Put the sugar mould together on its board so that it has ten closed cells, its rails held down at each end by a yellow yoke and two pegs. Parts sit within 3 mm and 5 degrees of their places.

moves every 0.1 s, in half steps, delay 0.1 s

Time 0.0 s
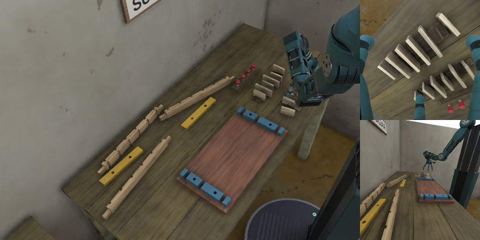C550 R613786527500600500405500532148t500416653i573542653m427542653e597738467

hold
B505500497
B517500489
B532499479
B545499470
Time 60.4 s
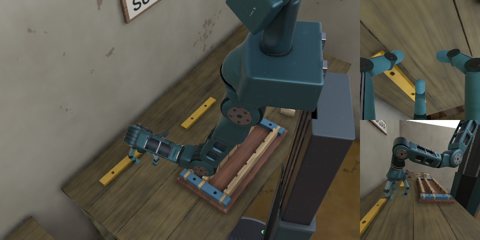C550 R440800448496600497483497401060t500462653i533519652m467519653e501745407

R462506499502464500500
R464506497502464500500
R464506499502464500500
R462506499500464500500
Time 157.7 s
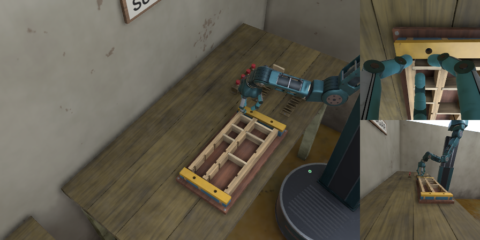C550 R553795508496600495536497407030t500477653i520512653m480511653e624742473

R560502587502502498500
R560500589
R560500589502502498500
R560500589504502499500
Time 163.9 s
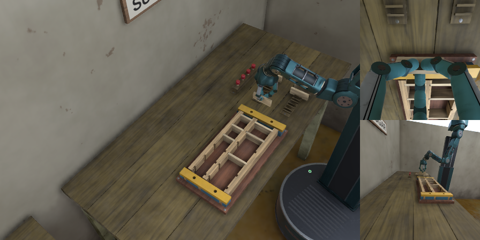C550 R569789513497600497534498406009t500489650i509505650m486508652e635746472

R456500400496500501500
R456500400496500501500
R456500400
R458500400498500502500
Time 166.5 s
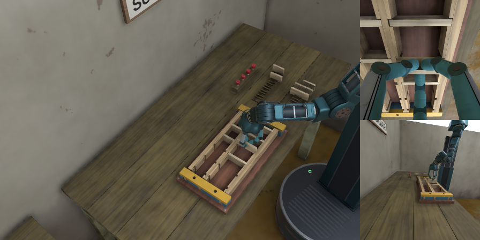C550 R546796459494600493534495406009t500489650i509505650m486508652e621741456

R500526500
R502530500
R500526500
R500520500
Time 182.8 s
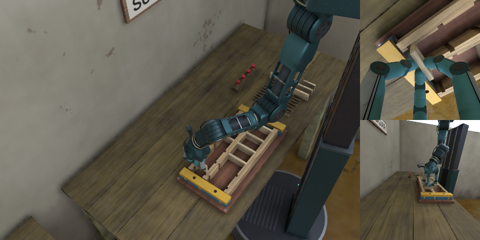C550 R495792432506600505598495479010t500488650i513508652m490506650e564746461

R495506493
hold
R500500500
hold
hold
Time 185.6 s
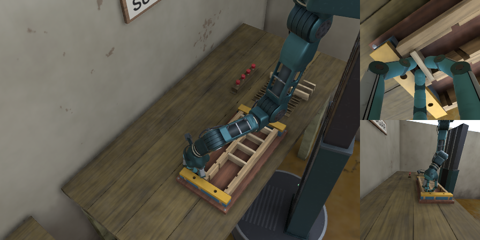C550 R495801431505600506598496482017t500483652i515509652m487508651e564746461

Rm495503501
Rt500496501m496502500
hold
R498498500t500496502m496502501
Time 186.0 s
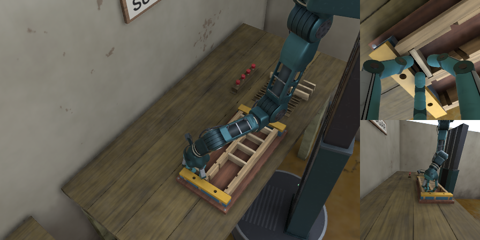C550 R495801431505600506598496482026t500479651i519511653m482510651e564746461

R498494500
R500486502t500495502m496502502
R498478508500504500500
R504476523500512500500m499501501
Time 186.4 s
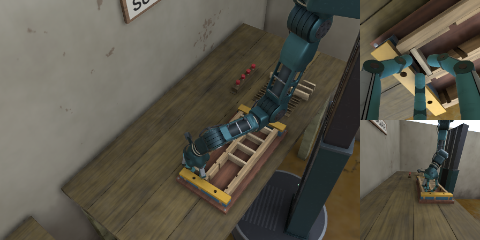C550 R495799431505600506598496481031t500476653i519511653m479512653e564746461

R508476544500522500500t500501500m501499500
R512482562500530500500t500503499
R515490570500534502500m502499499
R518496573500536500500
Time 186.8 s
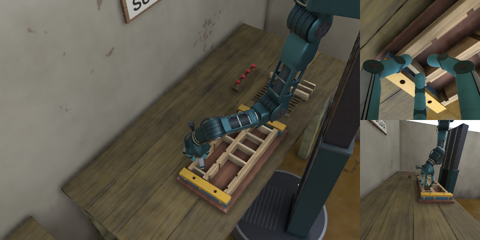C550 R496795442506600504593496464030t500476653i519511653m479512653e566747463

R520498573500538500500
R522500574500538500500
R526502574502536500500
R529500573502536500500
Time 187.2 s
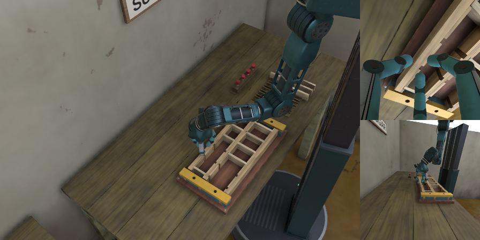C550 R501795457506600502580496440029t500477653i519511653m480511652e571749468

R532500574502536500500
R536500574500538500500
R537500572500538500500
R539500571502536500500
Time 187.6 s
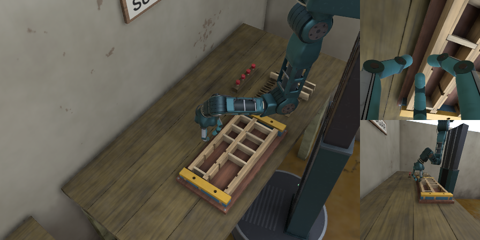C550 R508795473506600500560496420029t500477653i519511653m480511652e578749472

R543500570502536500500
R546500568502536500500
R548500568502536500500
R550500567502536500500
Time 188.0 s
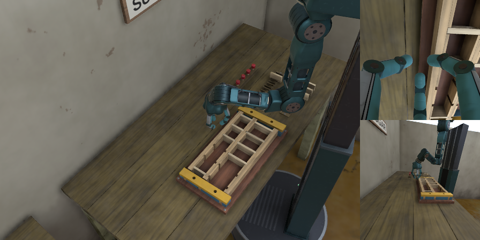C550 R517795488505600499537497407029t500477653i519511653m480511652e585750474

R552500565502538500500
R555500562502538500500
R556500560502536500500
R558500560502536500500
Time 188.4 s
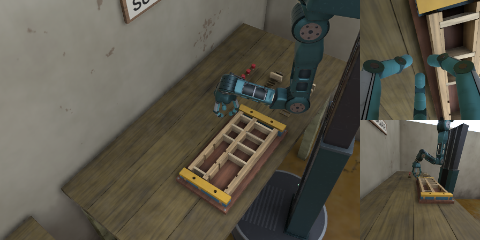C550 R529795502504600498510497401029t500477653i519511653m480511652e591750473

R560500559502536500500
R563500555502536500500
R563500553502536500500
R566500550500536498500
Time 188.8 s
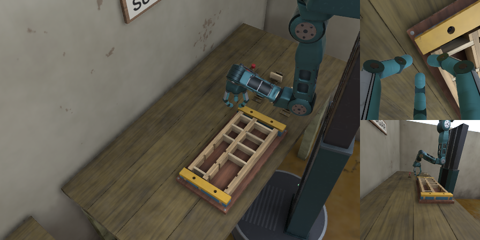C550 R542795515502600497483498402029t500477653i519511653m480511652e594749469

R566500548500538498500
R566500546502538498500
R568500546502536498500
R569500542502536498500
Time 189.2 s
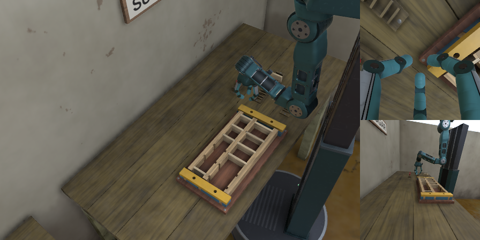C550 R556795525501600497456498410029t500477653i519511653m480511652e594749466

R570500540502536500500
R570498536502536500500
R571498534502538498500
R571500532502538498500
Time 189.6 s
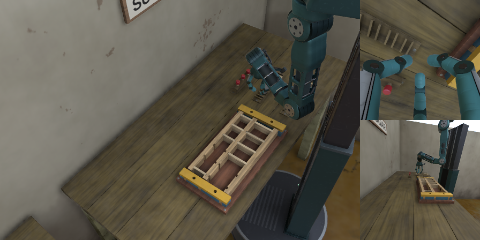C550 R571794533500600497434498425029t500477653i519511653m480511652e590749464

R572500530502536498500
R572500526500536498500
R573500522500536498500
R571500520502536498500
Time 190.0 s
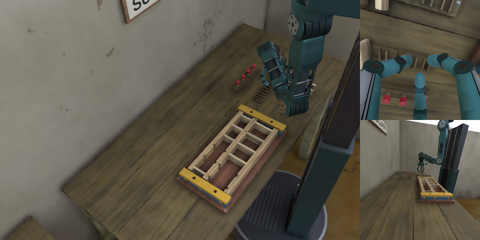C550 R587795540499600498416498446029t500477653i519511653m480511652e586749468

R570500520502536498500
R570500518500538498500
R571498514500538498500
R569500511500536498500
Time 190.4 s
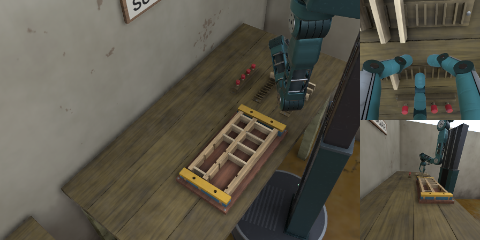C550 R602795544499600499404499472029t500477653i519511653m480511652e585750474

R568502509500536498500
R566504507500536498500
R564508504500536498500
R556514503500532498500
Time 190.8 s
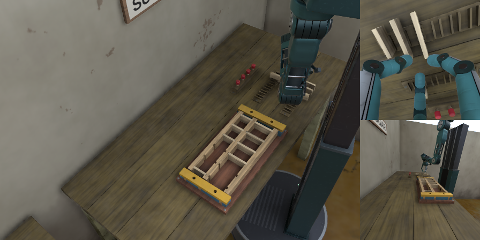C550 R616795546499600499400499498029t500477653i519511653m480511652e586749481

R545520501500526498500
R531522500500518498500
R516522499500510498500
R508516502500504498500
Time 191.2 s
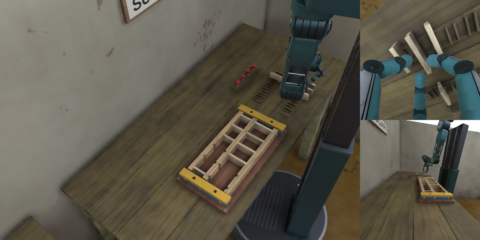C550 R625800546500600499401500516029t500477653i519511653m480511652e588749486

hold
hold
hold
R500506500
R500512500
